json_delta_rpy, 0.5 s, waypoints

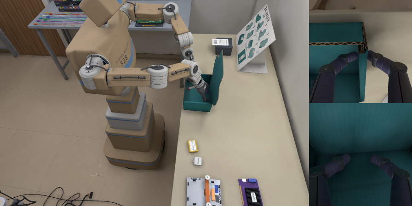R 570 -40 838, 39 20 -90, -5 98 19, 36, tips 0 -27 145, 0 25 145. L 488 104 836, 24 1 -97, -2 100 0, 12, tips 0 17 146, 0 -11 145. Base. Camera 471 -892 1822, -17 61 -78, 98 16 -9

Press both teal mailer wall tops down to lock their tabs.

{"right": {"position": {"x": -27.1, "y": -18.3, "z": 36.5}, "rotation": {"roll": -1.6, "pitch": 5.7, "yaw": -6.0}, "grip": 0.26, "thumb": {"thumb_x": 0.0, "thumb_y": 3.0, "thumb_z": 0.5}, "index": {"index_x": 0.0, "index_y": -2.5, "index_z": 0.7}}, "left": {"position": {"x": 9.8, "y": 0.2, "z": 61.2}, "rotation": {"roll": -1.3, "pitch": 2.0, "yaw": 3.1}, "grip": 0.14, "thumb": {"thumb_x": 0.0, "thumb_y": 0.4, "thumb_z": -0.1}, "index": {"index_x": 0.0, "index_y": -5.0, "index_z": 1.3}}}
